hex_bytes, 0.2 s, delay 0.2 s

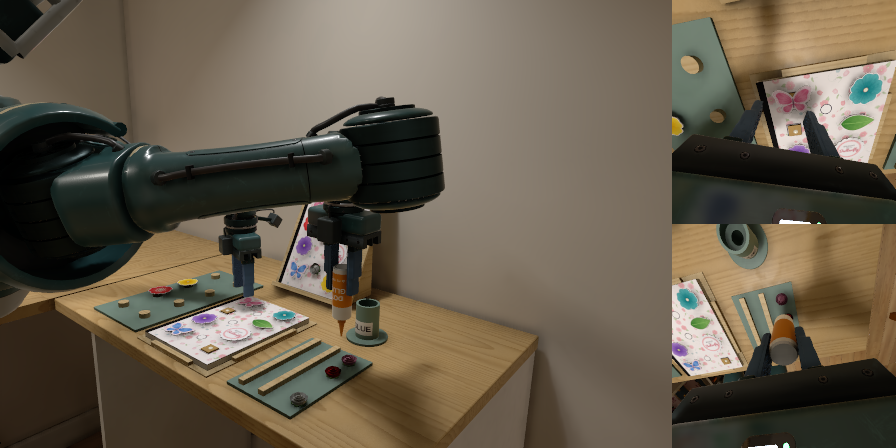R 15 270 736, 0 100 1, 78 0 -63, 30. L -191 370 989, 1 100 0, 48 -1 -88, 57. Base. Camera 419, 0 23 97, 100 -2 0

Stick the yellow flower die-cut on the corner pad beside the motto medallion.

800800800800800800C4D7355AE8048077FB7087C7800800800
